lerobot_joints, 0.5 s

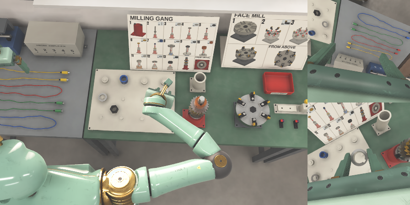R joints 72 85 -72 133 73 -89 -78, 448 -401 213, 58 -22 -78, -37 -93 -1, 40. L joints 135 28 -109 85 163 -116 91, 481 156 415, 0 0 -100, 0 100 0, 110. Torso joints 357. Base. Camera 11 -350 1301, 34 0 -94, -5 -100 -1
{"right_j1.pos": 72.0, "right_j2.pos": 84.7, "right_j3.pos": -72.2, "right_j4.pos": 133.1, "right_j5.pos": 73.2, "right_j6.pos": -88.8, "right_j7.pos": -77.8, "right_grip.pos": 36, "left_j1.pos": 135.5, "left_j2.pos": 28.5, "left_j3.pos": -109.3, "left_j4.pos": 84.9, "left_j5.pos": 162.6, "left_j6.pos": -116.2, "left_j7.pos": 90.8, "left_grip.pos": 100, "t1.pos": 356.9, "forward.pos": 0.0, "left.pos": 0.0, "turn_left.pos": 0.0}

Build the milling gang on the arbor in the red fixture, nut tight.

{"right_j1.pos": 79.3, "right_j2.pos": 92.6, "right_j3.pos": -63.2, "right_j4.pos": 131.8, "right_j5.pos": 94.4, "right_j6.pos": -108.4, "right_j7.pos": -66.6, "right_grip.pos": 27, "left_j1.pos": 135.5, "left_j2.pos": 28.5, "left_j3.pos": -109.3, "left_j4.pos": 84.9, "left_j5.pos": 162.6, "left_j6.pos": -116.2, "left_j7.pos": 90.8, "left_grip.pos": 100, "t1.pos": 356.9, "forward.pos": 0.0, "left.pos": -0.1, "turn_left.pos": 0.0}
